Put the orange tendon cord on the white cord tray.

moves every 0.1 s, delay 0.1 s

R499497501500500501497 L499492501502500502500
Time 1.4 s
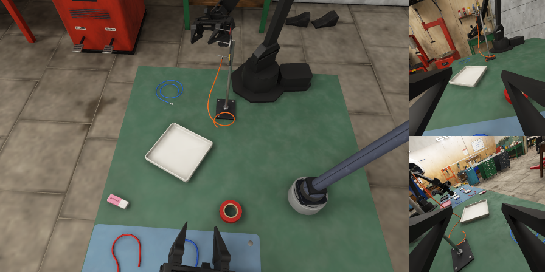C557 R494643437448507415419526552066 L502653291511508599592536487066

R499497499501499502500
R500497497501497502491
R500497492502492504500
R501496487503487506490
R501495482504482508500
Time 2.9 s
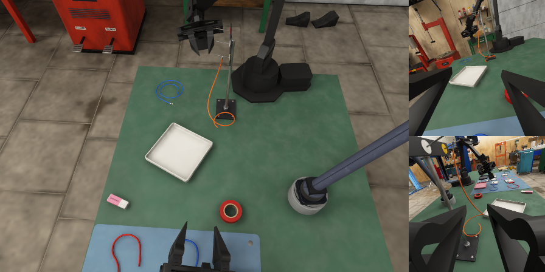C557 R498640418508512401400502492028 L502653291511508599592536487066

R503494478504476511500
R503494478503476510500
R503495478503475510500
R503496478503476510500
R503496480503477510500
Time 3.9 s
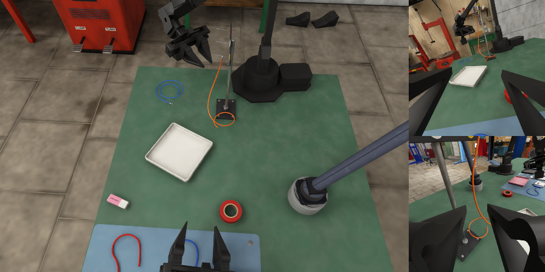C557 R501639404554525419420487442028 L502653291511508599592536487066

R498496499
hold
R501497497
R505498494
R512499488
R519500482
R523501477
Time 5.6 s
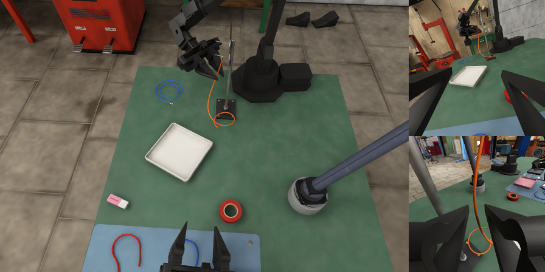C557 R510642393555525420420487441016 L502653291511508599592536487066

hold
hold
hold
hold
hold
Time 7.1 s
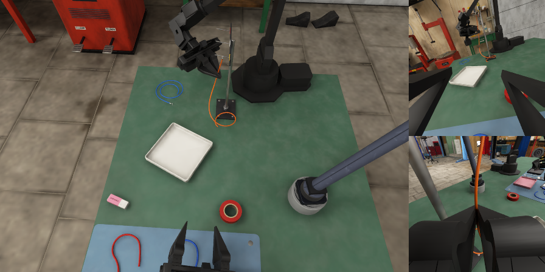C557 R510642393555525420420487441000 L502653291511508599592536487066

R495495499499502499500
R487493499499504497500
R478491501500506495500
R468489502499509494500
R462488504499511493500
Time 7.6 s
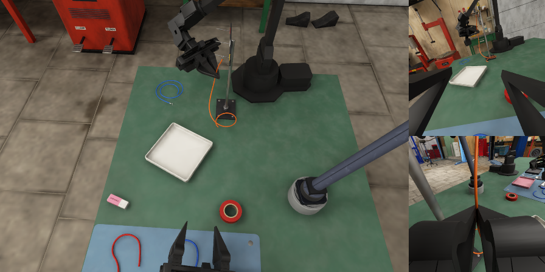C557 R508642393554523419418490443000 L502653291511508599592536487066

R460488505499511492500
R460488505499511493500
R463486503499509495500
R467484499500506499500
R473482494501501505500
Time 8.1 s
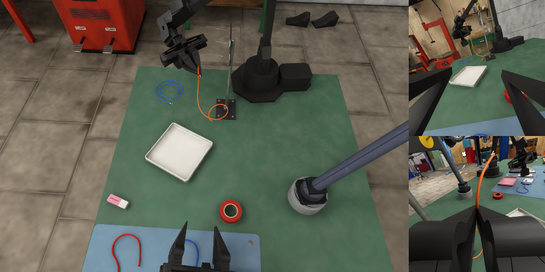C557 R493638394544517412410501455000 L502653291511508599592536487066

R480481488503496511500
R487482481504492517500
R492484476505488520500
R495486473506487522500
R495488473506486524500
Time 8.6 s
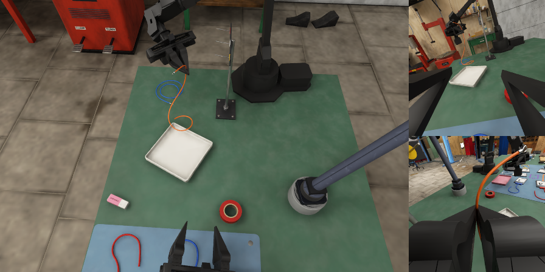C557 R487634390546527415413493451000 L502653291511508599592536487066

R495490472506486524500
R495492472506486524500
R495495472506486524500
R495496473506486524500
R495497473506486524500
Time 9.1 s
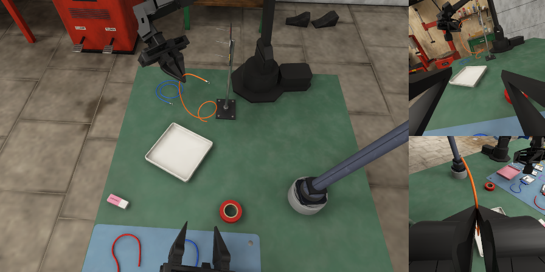C557 R486633379550550429431473433000 L502653291511508599592536487066

R494498474506487524500
R494499473505486524500
R495499472505486524500
R495499471505486524500
R495498471505486524500
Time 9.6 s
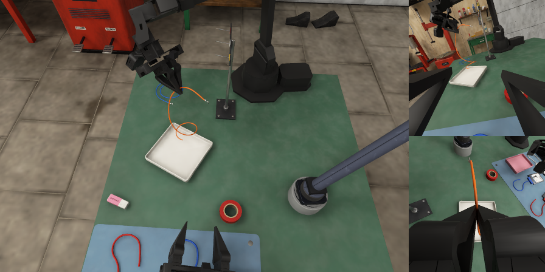C557 R484634370545568442451464420000 L502653291511508599592536487066

R495498471505485523500
R494498471505485523500
R493498471505485523500
R492498472505485523500
R492498473505485521500
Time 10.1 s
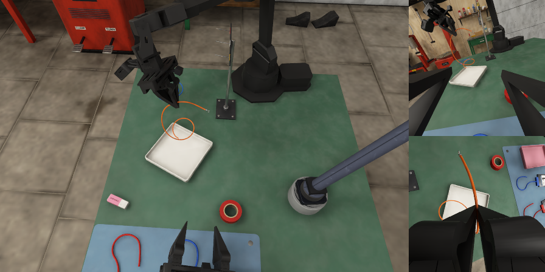C557 R483637360533584456479462410000 L502653291511508599592536487066

R492498475505486519500
R493497479503489515500
R494495484502492512500
hold
R497492494
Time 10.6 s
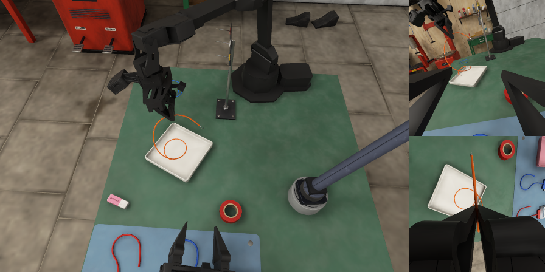C557 R480639351520593469503467406000 L502653291511508599592536487066

hold
hold
hold
hold
hold
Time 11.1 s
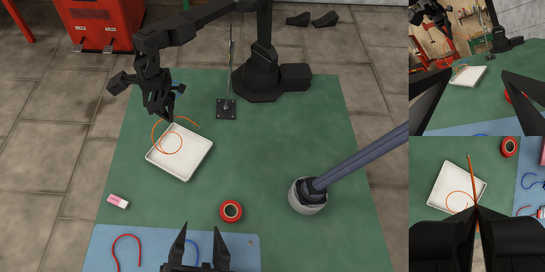C557 R480639351519593469504468405000 L502653291511508599592536487066

hold
hold
hold
hold
hold
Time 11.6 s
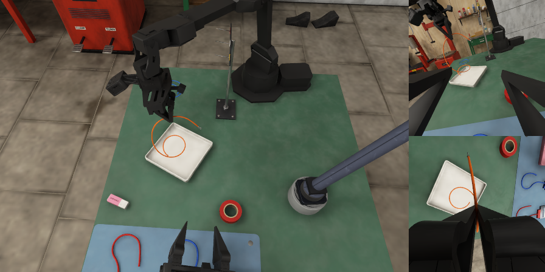C557 R480639351519593469504468405000 L502653291511508599592536487066

hold
hold
hold
hold
hold
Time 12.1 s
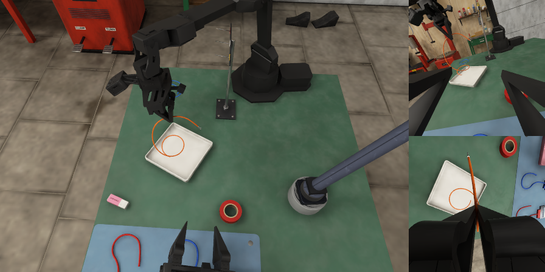C557 R480639351519593469504468405000 L502653291511508599592536487066

hold
hold
hold
hold
hold
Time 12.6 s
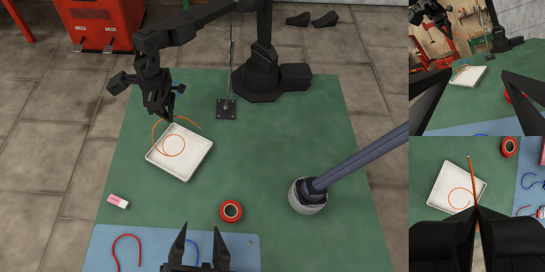C557 R480639351519593469504468405000 L502653291511508599592536487066

hold
hold
hold
hold
hold
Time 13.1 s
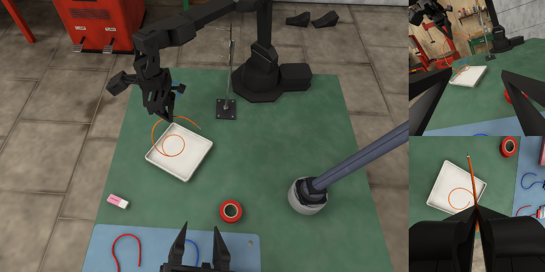C557 R480639351519593469504468405000 L502653291511508599592536487066

hold
R500496496
R500501497
R502511497498499502500
R504521499498500501500
R505530501
R505534504
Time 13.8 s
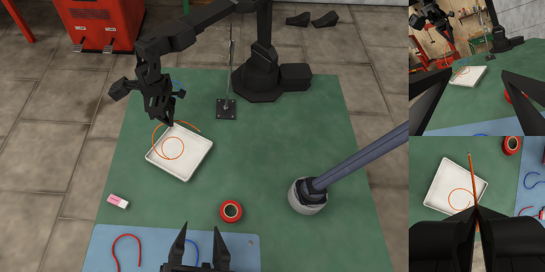C557 R480647351519593469503468405000 L502653291511508599592536487066

R504536508497501502500
R503536513
R499534520
R496532525497503503500
R495530528
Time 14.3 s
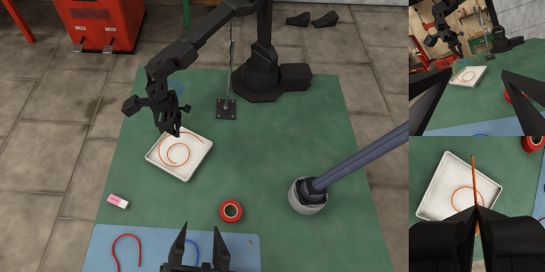C557 R481666356519593468503467406000 L502653291511508599592536487066

R495529529
R495527527498502503500
R495526524498503503500
R495524520
R496523516
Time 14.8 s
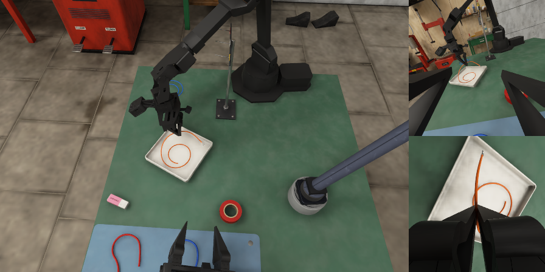C557 R480679365517593467502467406000 L502653291511508599592536487066

R497521512
R497518509
R497513506500501501500
R497508504
hold
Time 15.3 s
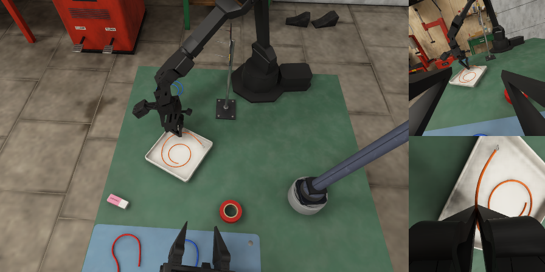C557 R480687369516593467501466406000 L502653291511508599592536487066

hold
R498499502499501501500
hold
hold
hold
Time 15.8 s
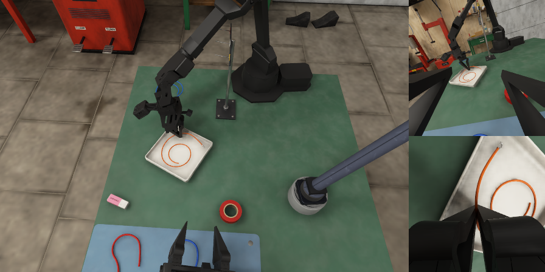C557 R480688370516593467501466406000 L502653291511508599592536487066

R497497501499500501516
hold
hold
hold
R497496500
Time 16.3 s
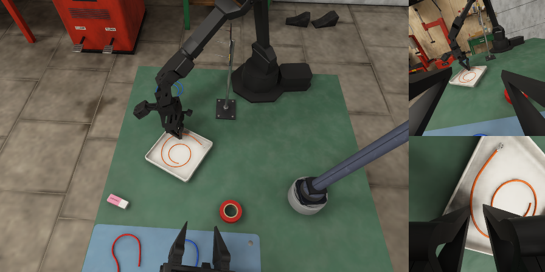C557 R480688370516593467501466406016 L502653291511508599592536487066

R497492501
R497486501499501501505
R496472503499500501500
R494456504498500502511
R491439504
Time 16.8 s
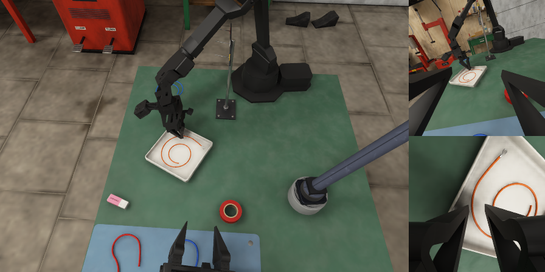C557 R481687371518593468501467405025 L502653291511508599592536487066

R490431505497500504506
R491436504497500504500
R492447503
R492462502
hold
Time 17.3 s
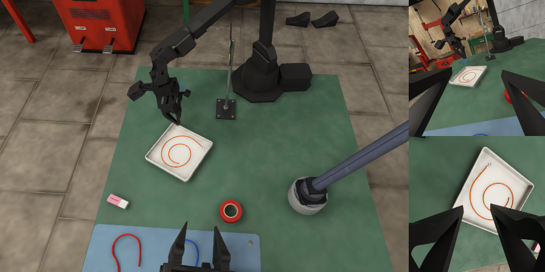C557 R480668373519593467502466406036 L502653291511508599592536487066

R493481500
hold
hold
hold
hold
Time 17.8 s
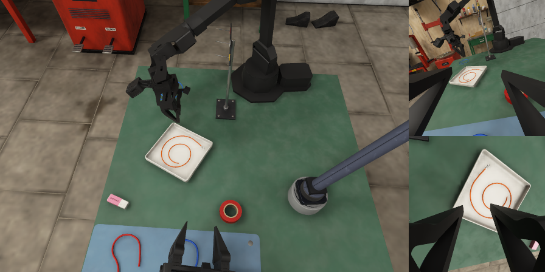C557 R480666373519593468502467406036 L502653291511508599592536487066

hold
hold
hold
hold
hold
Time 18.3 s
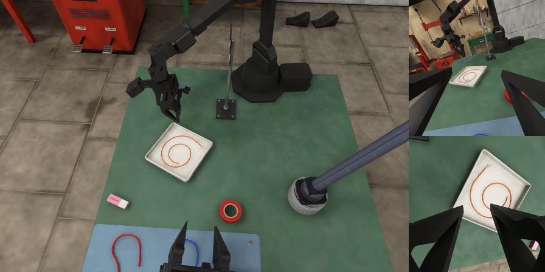C557 R480666373519593468502467406036 L502653291511508599592536487066

done
